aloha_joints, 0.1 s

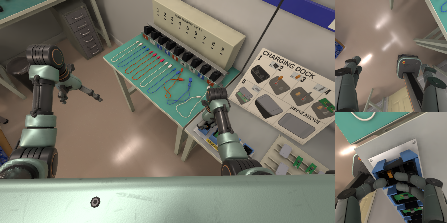R joints 13 -5 72 -7 -93 67, 451 -212 858, -14 -4 -99, 41 -91 -2, 16, tips 0 -18 129, 12 14 131, -12 17 130. L joints 21 22 93 22 -114 91, 506 361 1049, 0 0 -100, 0 -100 0, 126, tips 0 75 145, 12 -74 147, -12 -74 147. Torso joints 902. Base. Camera 119 0 1645, 47 -1 -88, -1 -100 0
[0.360, 0.378, 1.629, 0.388, -1.985, 1.594, 1.00, 0.000, 0.075, 0.145, 0.012, -0.074, 0.147, -0.012, -0.074, 0.147, 0.227, -0.079, 1.259, -0.115, -1.630, 1.168, 0.13, 0.000, -0.018, 0.129, 0.012, 0.014, 0.131, -0.012, 0.017, 0.130, 0.902, 0.000, 0.000, 0.000]

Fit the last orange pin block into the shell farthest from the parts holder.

[0.359, 0.379, 1.631, 0.389, -1.986, 1.595, 1.00, 0.000, 0.075, 0.145, 0.012, -0.074, 0.147, -0.012, -0.074, 0.147, 0.190, -0.065, 1.347, -0.105, -1.677, 1.151, 0.12, 0.000, -0.016, 0.130, 0.012, 0.014, 0.130, -0.012, 0.016, 0.131, 0.902, 0.000, 0.000, 0.000]
